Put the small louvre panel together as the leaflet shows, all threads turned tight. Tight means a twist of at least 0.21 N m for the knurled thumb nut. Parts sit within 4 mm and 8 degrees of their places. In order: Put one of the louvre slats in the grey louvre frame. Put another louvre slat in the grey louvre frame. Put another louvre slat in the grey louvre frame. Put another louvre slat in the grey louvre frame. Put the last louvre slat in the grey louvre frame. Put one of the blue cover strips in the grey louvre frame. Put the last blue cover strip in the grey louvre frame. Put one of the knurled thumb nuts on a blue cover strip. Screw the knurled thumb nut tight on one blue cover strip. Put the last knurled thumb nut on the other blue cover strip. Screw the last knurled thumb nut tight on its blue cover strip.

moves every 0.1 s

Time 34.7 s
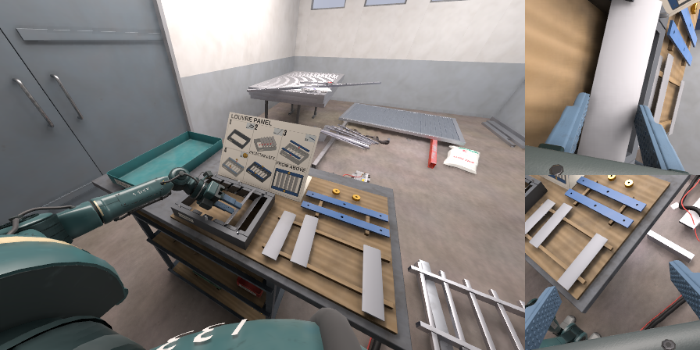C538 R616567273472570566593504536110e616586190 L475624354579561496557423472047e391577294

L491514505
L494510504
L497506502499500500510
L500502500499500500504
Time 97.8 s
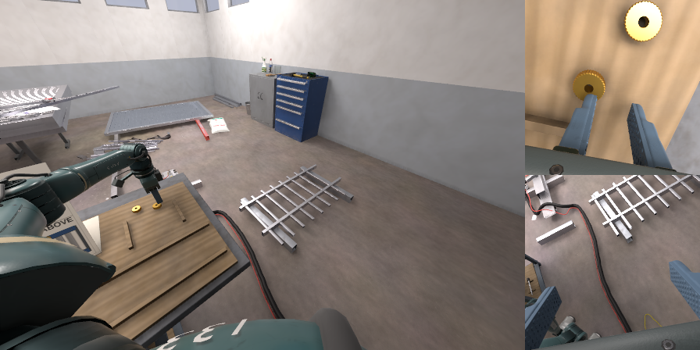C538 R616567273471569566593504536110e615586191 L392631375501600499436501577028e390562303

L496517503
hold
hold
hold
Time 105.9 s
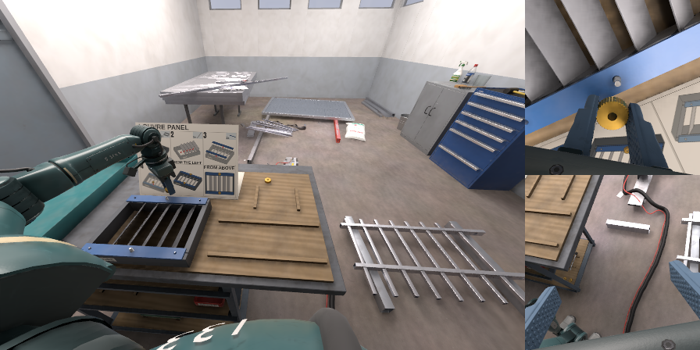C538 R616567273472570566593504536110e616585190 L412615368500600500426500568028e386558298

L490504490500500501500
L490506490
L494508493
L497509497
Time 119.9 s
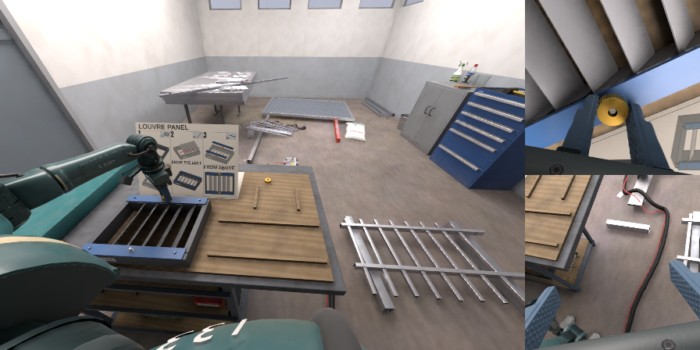C538 R616567273472570566593504536110e616585190 L409620364499600500429500571029e384558294

L500500500500553500500
L500500500500558500500
L500500500500558500500
L499500500500559500500
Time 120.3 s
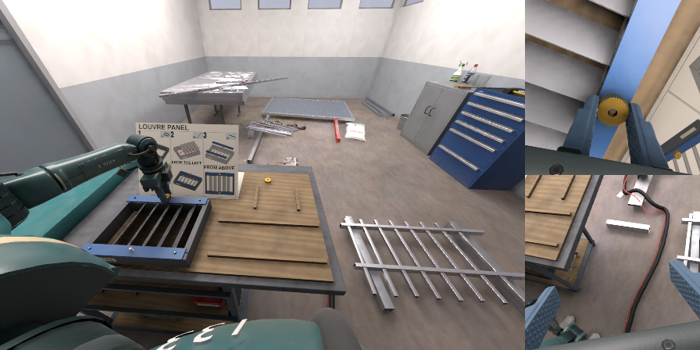C538 R616567273472570566593504536110e616586190 L409620364500600500500500600029e384557294

L499500500500558500500
L499500501500559500500
L500500501500558500500
L500500501500558500500
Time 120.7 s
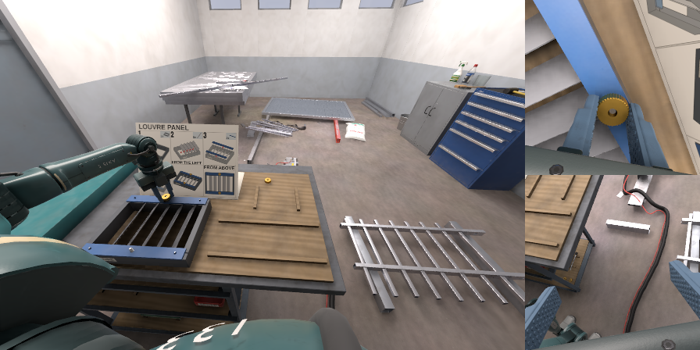C538 R616567273472570566593504536110e616585190 L409620364500600500574500567029e384557294

L500500501500558500500
L500500501500558500500
L500500501501559500500
L500500501501559500500
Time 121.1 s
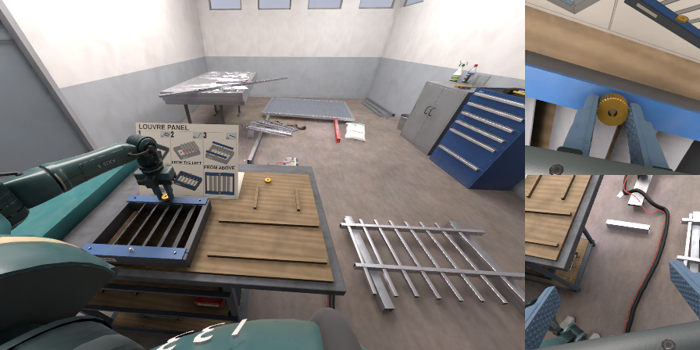C538 R616567273472570566593504536110e616585190 L409620364500600500600500491029e384557294

L500500501500559500500
L500500501500559500500
L501500501500558500500
L501499501500558500500
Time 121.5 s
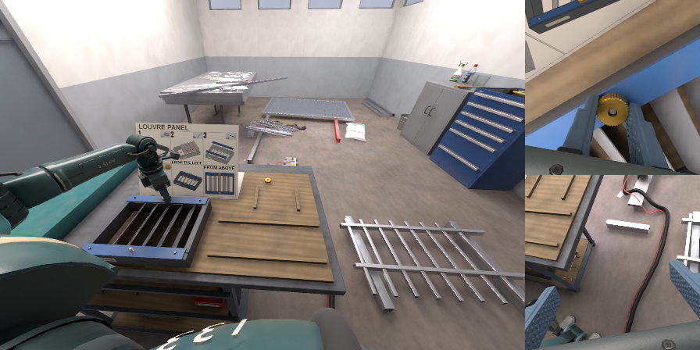C538 R616567273472570566593504536110e616585190 L408620364499600500560500420029e384557294

L501499501500558500500e500496501
L501499501500559500500
L501499501500559500500
L501499501500559500500
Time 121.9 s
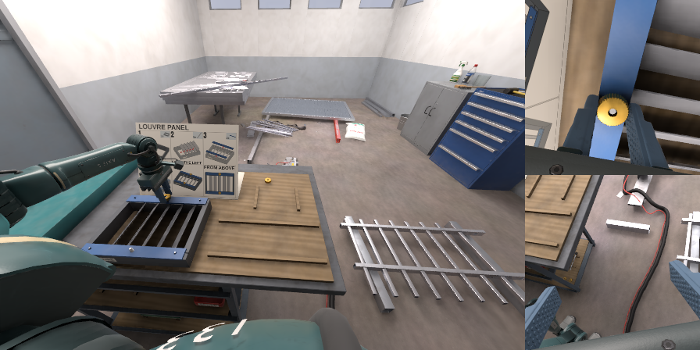C538 R616567273472570566593504536110e616585190 L408620364499600500481500402029e384556294

L501499500500558500500
L501499500500558500500
L501499500500559500500
L501499500500559500500
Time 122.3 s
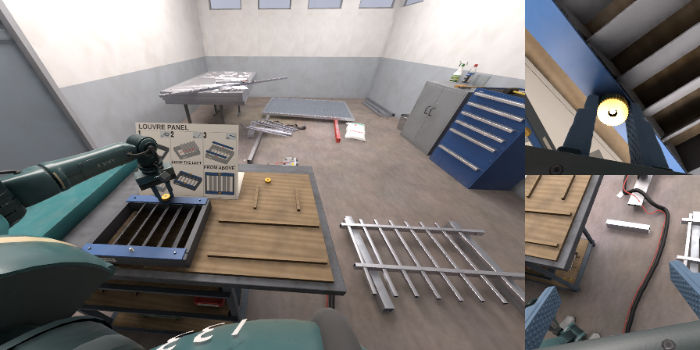C538 R616567273472570566593504536110e616585190 L409620364499600500415500448029e383556294

L501499500500559500500
L501499500500555500500
L500499500500535500500
L500499500500514500500
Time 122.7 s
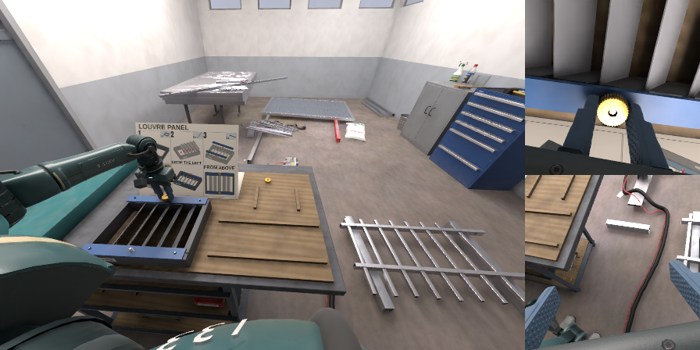C538 R616567273472570566593504536110e616585190 L409620364500600500401500516029e383556294

hold
hold
L500499500500477500510
L500499500500453500508
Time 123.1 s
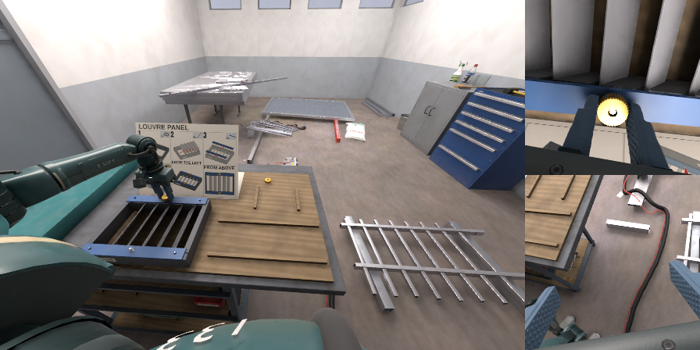C538 R616567273472570566593504536110e616585190 L409620364500600500400500508029e383556294

L500499500500442500500
L500500499500442500500
L500500500500442500500
L500500500500441500500
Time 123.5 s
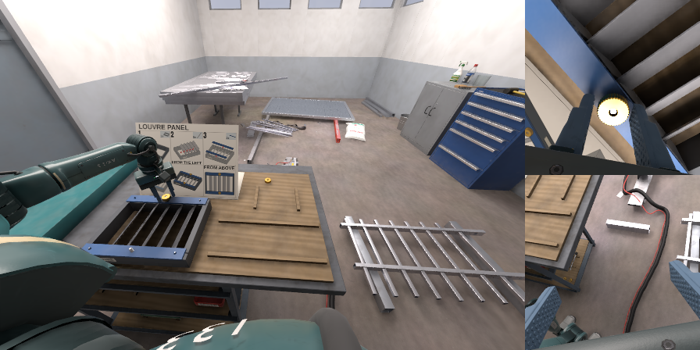C538 R616567273472570566593504536110e616585190 L409620364499600500427500432037e383556294

L500501500500442499500e500497501
L500501499500442499500
L500500500500441500500
L500500500500442500500
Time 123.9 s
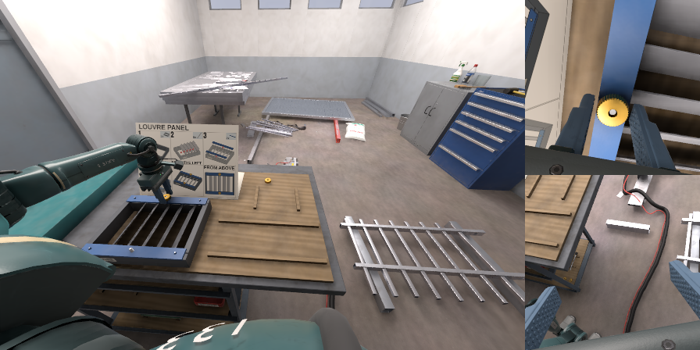C538 R616567273472570566593504536110e616586190 L409620364500600500501500400037e383556294

L500500500500442500500
L500500500500442500500
L500500500500441500500
L500500500500441500500
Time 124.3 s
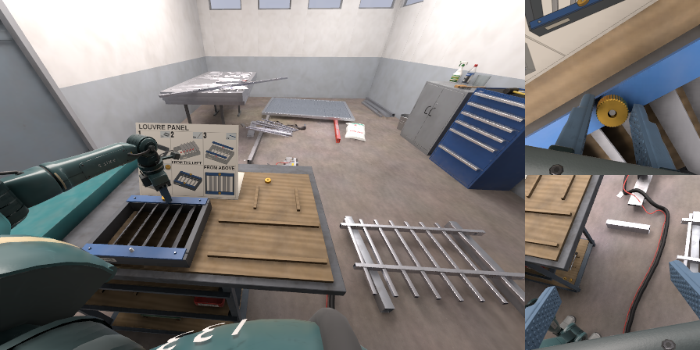C538 R616567273472570566593504536110e616586190 L409620364500600500567500426037e384557294

L500500500500442500500
L500500500500442500500
L500500500500442500500
L500500500500442500500
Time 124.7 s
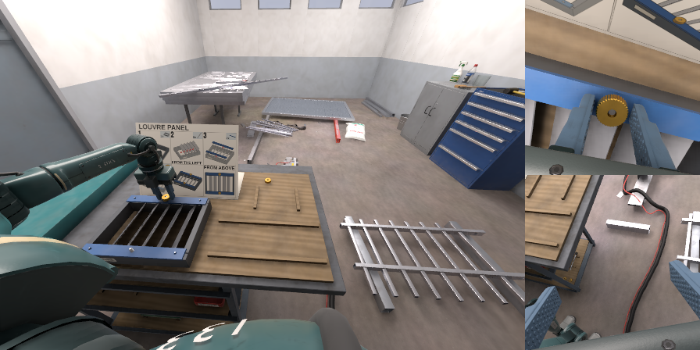C538 R616567273472570566593504536110e616586190 L409620364500600500599500511037e384557294

L500500500500442500500
L500500500500441500500
L500500500500441500500
L500500500500442500500
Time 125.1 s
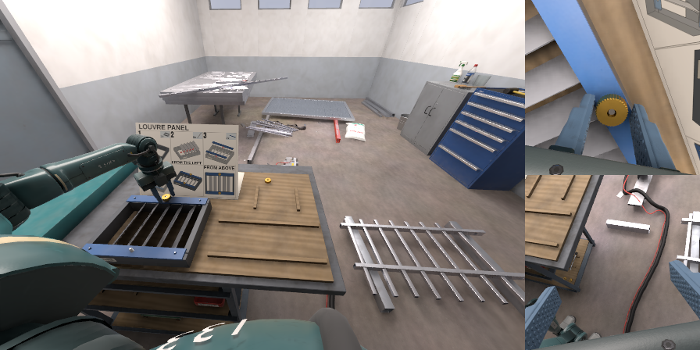C538 R616567273472570566593504536110e616586190 L409620364500600500559500581037e384558294

L500500500500442500500e499497499
L500500500500441500500
L500499500500442500500
L500500500500442500500
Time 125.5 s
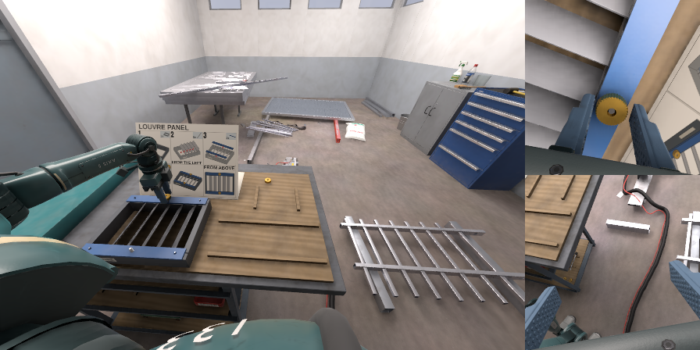C538 R616567273472570566593504536110e616585190 L409620364500600500480500598037e384557294

L500501500500442500500
L500501500500449500486
L500500500500488500500
L500499500500530500500
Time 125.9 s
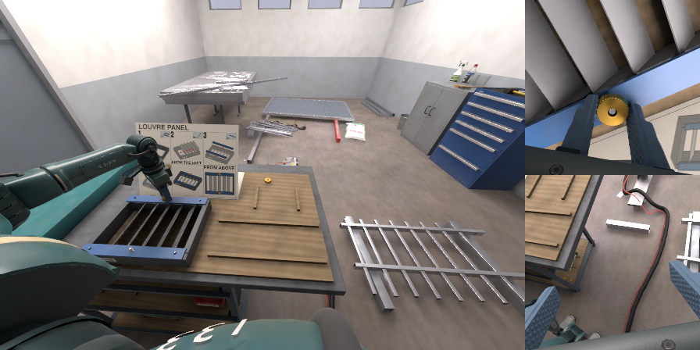C538 R616567273472570566593504536110e616585190 L409620364499600500429500571029e384558294

L500499500500553500500
L500499500500558500500
L500499500500559500493
L500499500500559500504
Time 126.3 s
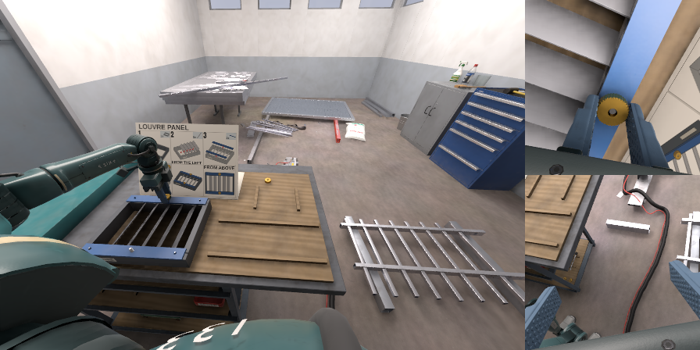C538 R616567273472570566593504536110e616585190 L409620364500600500500500600029e384557294

L500499500500558500500
L500499501500558500500
L500499501500558500500
L500499501500558500500
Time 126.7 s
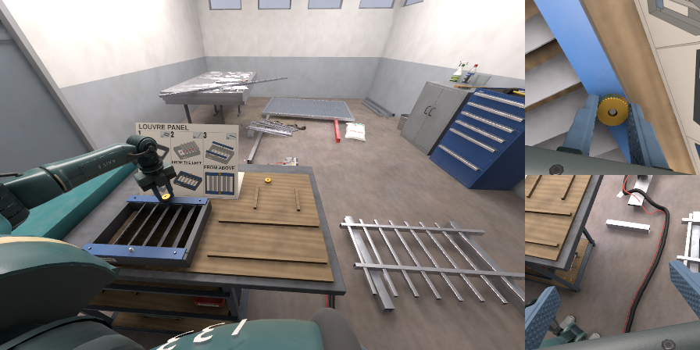C538 R616567273472570566593504536110e616585190 L409620364500600500574500568029e384557294

L500499501500559500500
L500499501500558500500
L500499500500559500500e499497499
L500499500500559500500
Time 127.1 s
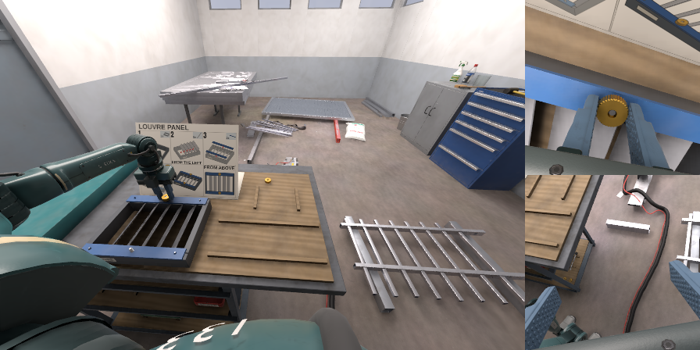C538 R616567273472570566593504536110e616585190 L409620364500600500600500492030e384557294

L500500500500560500500
L500500500500556500500
L500500499500536500500
L500500499500515500500
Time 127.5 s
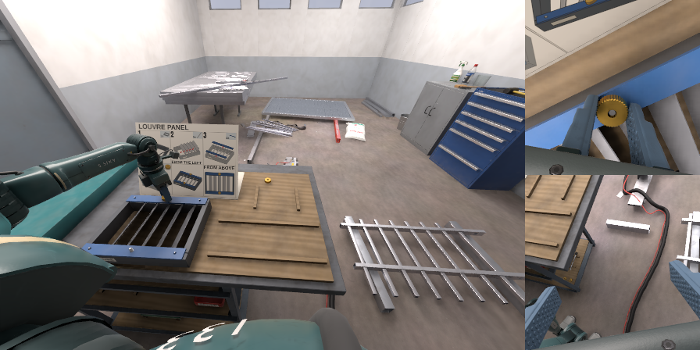C538 R616567273472570566593504536110e616585190 L409620364500600500570500429030e384557294

L500500500
hold
L500500500500503500500
L500500500500515500500
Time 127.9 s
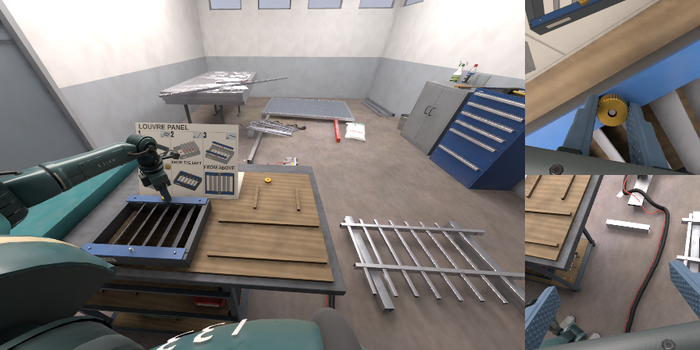C538 R616567273472570566593504536110e616585190 L409620364500600500567500426029e384557294

L500500500500526500500
L500500500500521500500
hold
hold
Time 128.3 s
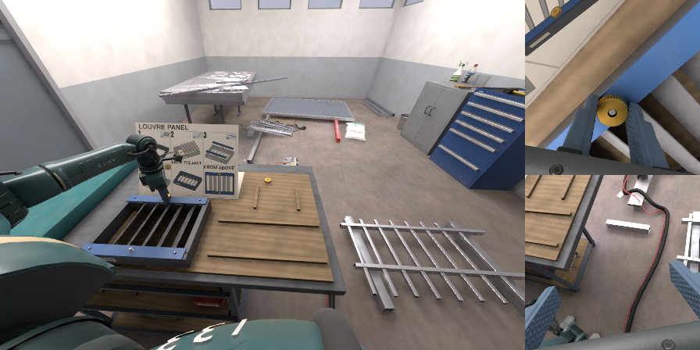C538 R616567273472570566593504536110e616585190 L409620364500600500547500412029e384557294

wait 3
L500501500
hold
hold
L500501500500523500500
L500501500500544500500
L499501500500555500500
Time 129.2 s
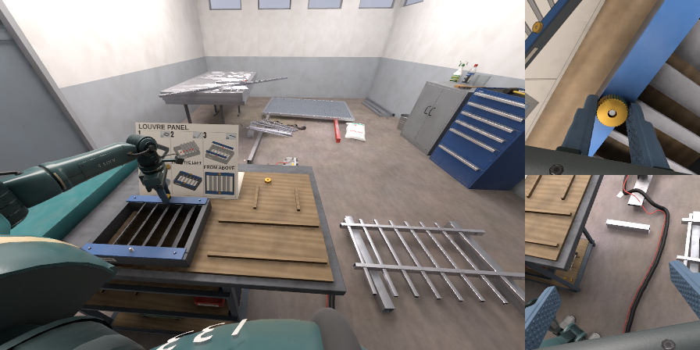C538 R616567273472570566593504536110e616585190 L409620364500600500519500402030e383557294

L499501500500552500500
L500501501500534500500
L501501501500514500500
hold
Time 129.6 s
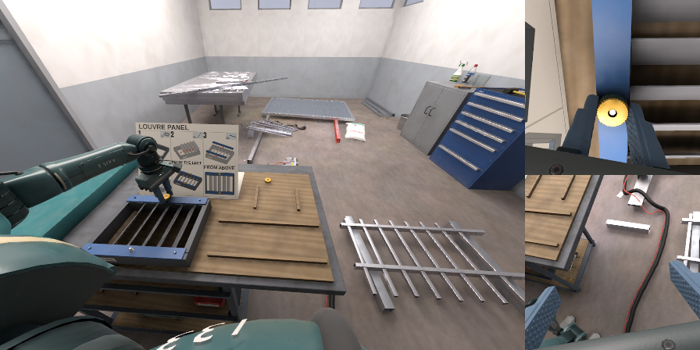C538 R616567273472570566593504536110e616585190 L409620364500600500471500404029e384557295

L500500501
L500500501500503500500
L500500501500515500500
L500500501501525500500
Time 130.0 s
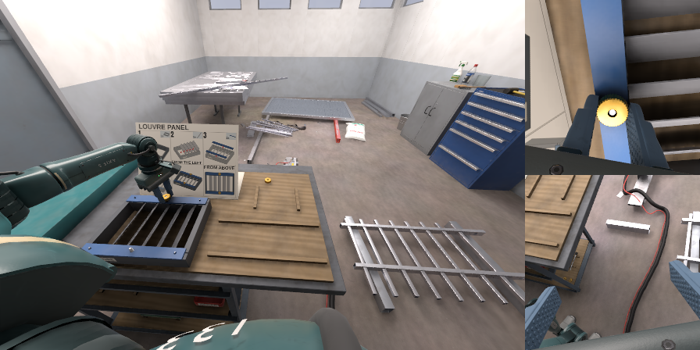C538 R616567273472570566593504536110e616585190 L409620364500600499458499409029e384557295

L500500501501520500500
hold
L500500501500503500500
hold
hold
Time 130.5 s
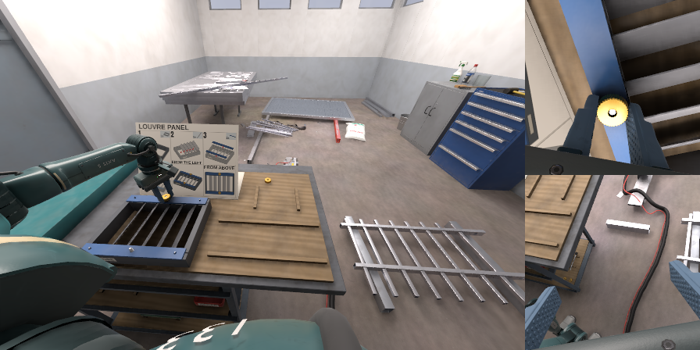C538 R616567273472570566593504536110e616585190 L409620364500600500447500415029e383557294

L500500501500523500500
L500500501500542500500e500496501
L501500500500534500500
L501500500500514500500
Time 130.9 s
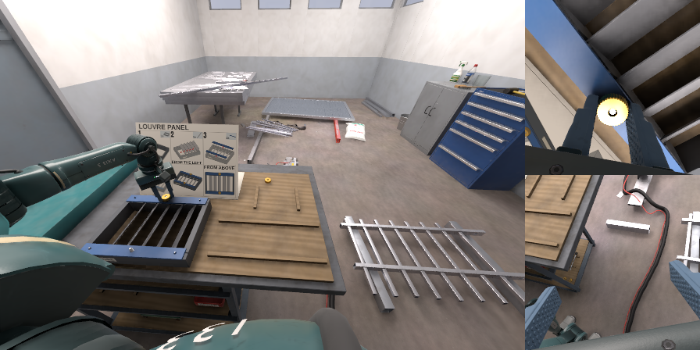C538 R616567273472570566593504536110e616585190 L408620364499600500419500441029e383555295

hold
hold
L500500500500507500500
L500500500500513500500
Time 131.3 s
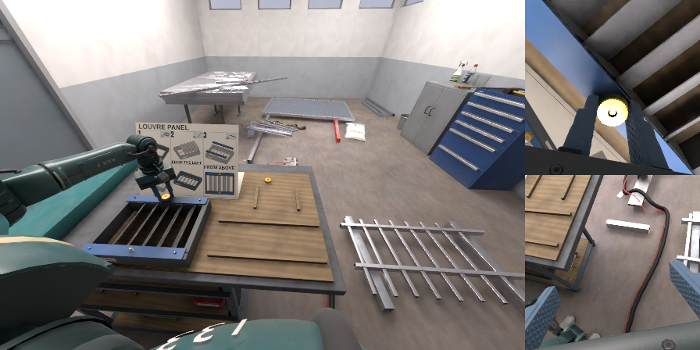C538 R616567273472570566593504536110e616585190 L409620364499600500416499445029e383555295

L500500500500512500500
hold
hold
L500500500500501500512
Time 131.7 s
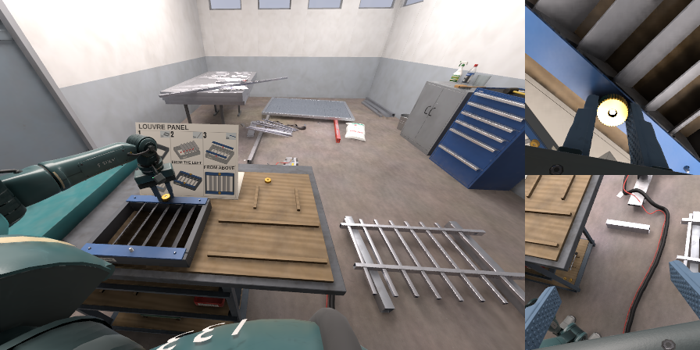C538 R616567273472570566593504536110e616585190 L408620364499600500411499453029e383555294

hold
hold
hold
L500499500
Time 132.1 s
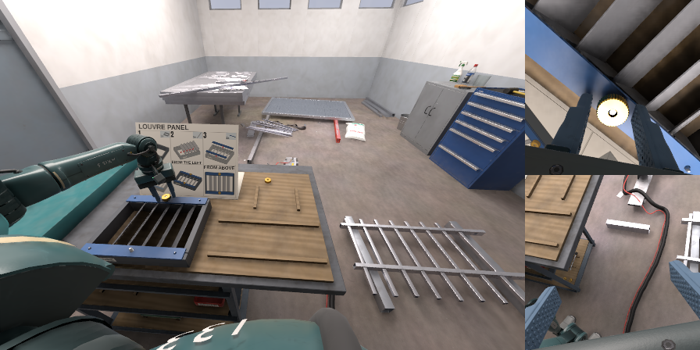C538 R616567273472570566593504536110e616585190 L409620364499600500411499454041e383555294

L500492500
L500483500500500500503
L500472500
L501466500
